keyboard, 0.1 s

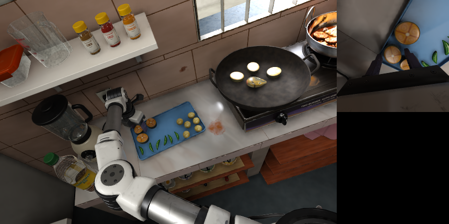R -314 705 468, 0 100 0, 92 0 -40, 61. Base. Camera 1382, -19 78 59, 97 24 0

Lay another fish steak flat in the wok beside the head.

> x18
